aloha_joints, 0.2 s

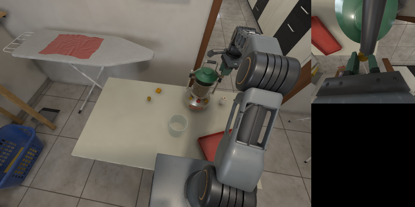R joints 9 42 69 0 69 -109, 615 -91 293, 0 0 -100, 98 18 0, 25. Torso joints 576. Base. Camera 11 178 812, 56 8 -83, 15 -99 0
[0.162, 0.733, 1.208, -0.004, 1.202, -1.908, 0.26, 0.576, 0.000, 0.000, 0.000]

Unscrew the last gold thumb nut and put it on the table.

[0.163, 0.732, 1.208, -0.005, 1.202, -2.423, 0.00, 0.576, 0.000, 0.000, -0.001]
